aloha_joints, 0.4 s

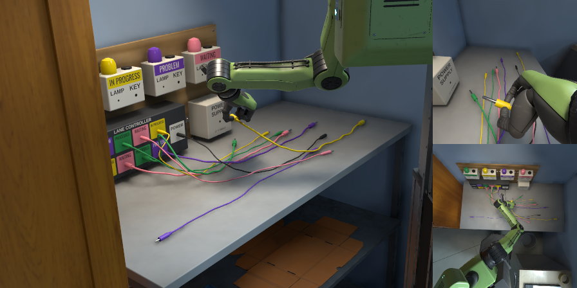R joints -1 38 95 -112 151, 353 -515 952, 27 -34 -90, -84 -54 -5, 2, tips 18 35 106, 18 58 108, 6 44 63, -10 43 56. Torso joints 858. Base. Camera 264 970 1455, 9 -93 -36, -100 -8 -6
[-0.015, 0.666, 1.664, -1.946, 2.638, 0.02, 0.018, 0.035, 0.106, 0.018, 0.058, 0.108, 0.006, 0.044, 0.063, -0.010, 0.043, 0.056, 0.858, 0.000, 0.000, 0.000]

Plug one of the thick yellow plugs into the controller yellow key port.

[0.035, 0.664, 1.607, -1.977, 2.691, 0.00, 0.020, 0.049, 0.097, 0.021, 0.042, 0.098, 0.006, 0.044, 0.064, -0.010, 0.042, 0.056, 0.858, 0.000, 0.000, 0.000]
